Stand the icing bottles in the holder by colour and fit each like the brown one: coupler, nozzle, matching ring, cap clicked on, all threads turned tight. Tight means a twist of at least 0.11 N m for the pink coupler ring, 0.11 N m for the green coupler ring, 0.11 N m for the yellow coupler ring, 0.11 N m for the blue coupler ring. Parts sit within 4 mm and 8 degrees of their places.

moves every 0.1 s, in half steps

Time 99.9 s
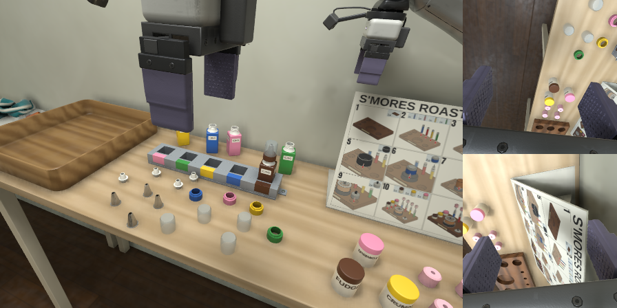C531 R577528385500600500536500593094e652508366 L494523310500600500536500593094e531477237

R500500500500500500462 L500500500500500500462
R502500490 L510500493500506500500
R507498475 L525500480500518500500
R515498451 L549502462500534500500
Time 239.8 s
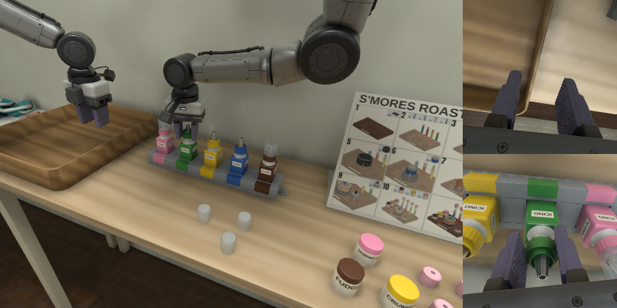C531 R474579402501600503401500513032e547512368 L414571399500600500594500467039e353477371

R495504498486558503500
R493504498496582501500
R490502501500606500500e461518442
R491502505501618502500e452516436
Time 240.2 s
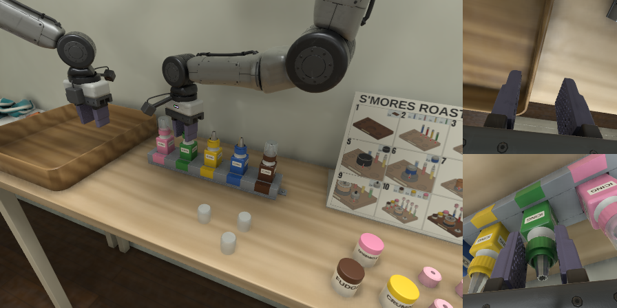C531 R473580402500600500420500560032e541515361 L414571399500600500594500467039e353477371

R492502507501620502500
R495502510500620500500
R498502511500622500500
R499502511500622500500
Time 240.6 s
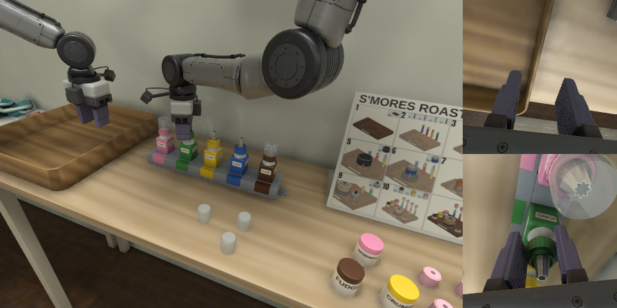C531 R472580404500600500504500600032e531516350 L414571399500600500594500467039e353477371

R501502510502620499500
R503502509502620499500e454496465
R507502508500620500500e472496480
R509502507501620502500e494500494
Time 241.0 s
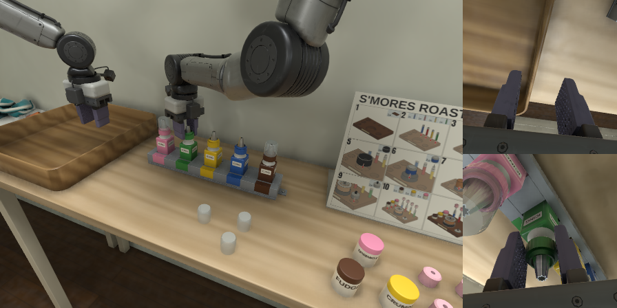C531 R473580406500600500577500563032e522516343 L414571399500600500594500467039e353477371

R510502505500622500500e499500498
R510502503502622499500e499500496
R511502501502620499500e497500492
R510502499500620500500e499500490
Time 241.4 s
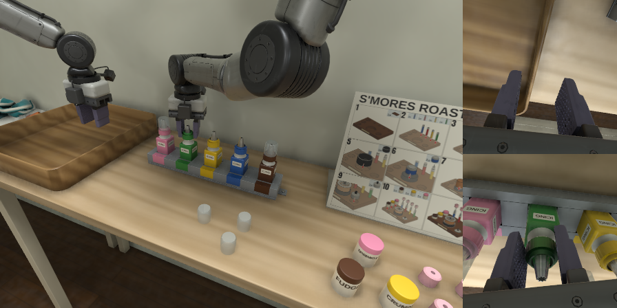C531 R475580407500600500599500483032e521516342 L414571399500600500594500467039e353477371

R509502497500620500500e498500488
R509502495500622500500e498500488
R508502493500614500500e495500485
R504500494500574500500e497500491
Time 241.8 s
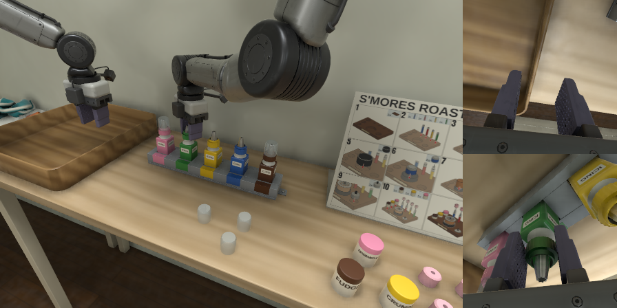C531 R477580405500600500556500417032e520516339 L414571399500600500594500467039e353477371

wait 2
R500500500500500500500
hold
R500500500500500500510
hold
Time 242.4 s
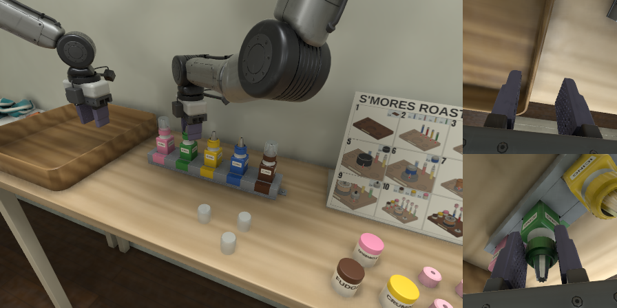C531 R477580405500600500551500414032e520516338 L414571399500600500594500467039e353477371

hold
hold
hold
hold
R498500501
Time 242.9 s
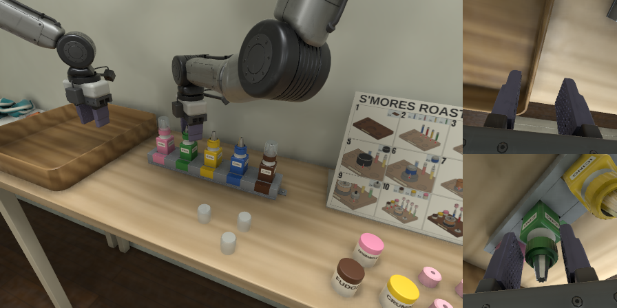C531 R477580405500600500551500414042e520516338 L414571399500600500594500467039e353477371

R490500495
R484500491500492500500e506502506
R487500492500454500500e528506520
R497500499500414500500e549508536
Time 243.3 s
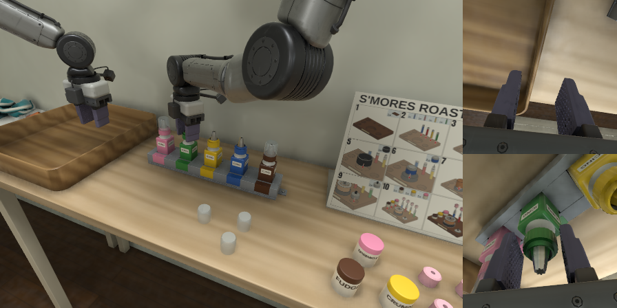C531 R475580404500600500568500426042e522516340 L414571399500600500594500467039e353477371

R503500501500390500500
R500500500500384500500
R499500498500384500500
R500500500500386500500e551496556
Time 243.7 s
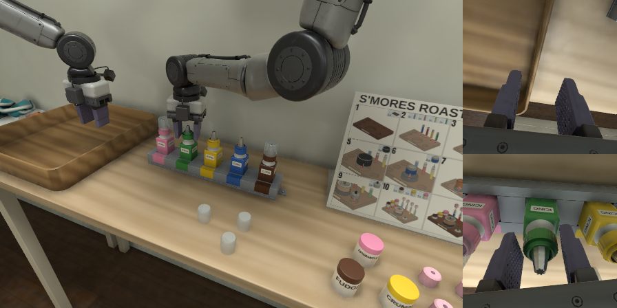C531 R475580404500600500600500498042e533517349 L414571399500600500594500467039e353477371

R500500500500386500500
R501500502500384500500
R500500500498384501500
R502500499498384501500
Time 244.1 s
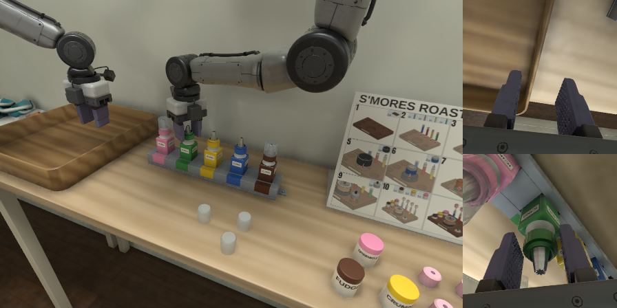C531 R475580404500600500570500571042e542515361 L414571399500600500594500467039e353477371

R500500500500386500500
R498498501500384500500e525476565
R500498500500386500500
R501500502500386500500
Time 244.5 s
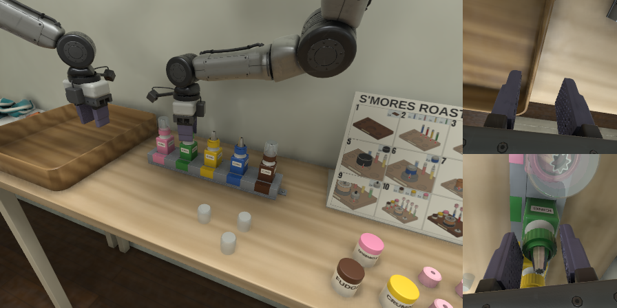C531 R475580404500600501496499600042e547510373 L414571399500600500594500467039e353477371

R500500500500384500500
R498500501498384501500
R500498500498384501500
R500498500500386500500
